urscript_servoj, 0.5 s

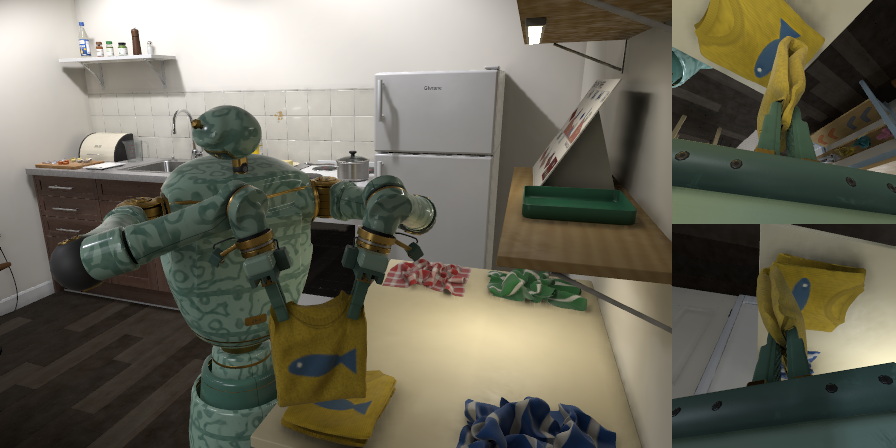R joints 105 30 -73 107 122 -110 49, 522 -60 997, 22 23 -95, -88 46 -10, 8. L joints 102 21 -69 76 135 -117 -18, 581 54 997, -3 -32 -95, 91 -40 10, 8. Torso joints 219. Base. Camera 1287 -348 1392, -85 45 -27, 47 88 -2
servoj([1.8259, 0.5154, -1.2752, 1.8618, 2.1236, -1.9241, 0.8527]) # right
rq_move(237) # right
servoj([1.7883, 0.3587, -1.2051, 1.3348, 2.3645, -2.0435, -0.3175]) # left
rq_move(236) # left
set_torso([0.219])
set_base([0.000, 0.000, 0.0000])

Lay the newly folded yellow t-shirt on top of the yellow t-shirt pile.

servoj([1.9132, 0.4461, -1.4160, 1.8567, 2.0205, -1.9277, 1.2237]) # right
rq_move(245) # right
servoj([1.7629, 0.1938, -1.1184, 0.9955, 2.3140, -2.1285, -0.7335]) # left
rq_move(244) # left
set_base([0.000, 0.000, -0.0004])
